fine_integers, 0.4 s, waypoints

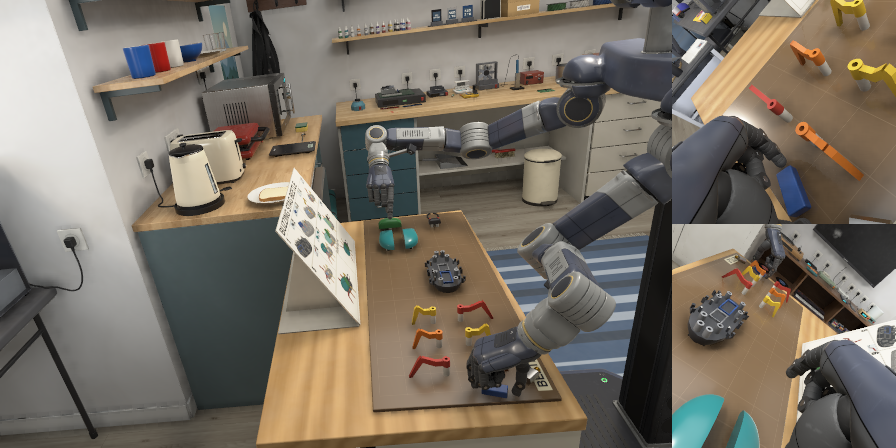R 598 -202 941, 0 25 -97, 0 97 25, 62, tips 15 -6 124, 15 99 125, 6 44 74, -10 40 66, -22 39 59. L 455 386 846, 0 0 -100, -95 32 0, 35, tips 15 -12 125, 15 -81 125, 6 -44 74, -10 -40 66, -22 -39 60. Base. Camera 643 1006 1480, 8 -90 -42, -99 -4 -12
59769,-20177,94093,-37,31157,3985,6194,1508,-561,12437,1501,9881,12518,593,4385,7409,-991,4007,6607,-2173,3904,5942,45540,38566,84617,-18309,25493,-60,3509,1515,-1226,12458,1489,-8100,12529,602,-4369,7445,-985,-4023,6608,-2159,-3890,5970,0,0,0

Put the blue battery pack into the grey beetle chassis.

59764,-20195,94090,-37,31156,3999,6220,1528,-571,12398,1506,9887,12516,594,4387,7420,-995,4016,6601,-2123,3898,5858,45534,38529,84633,-18309,25490,-59,2665,1515,-1776,12458,1489,-7650,12529,602,-4376,7481,-968,-4032,6571,-2049,-3891,5952,-4,0,0
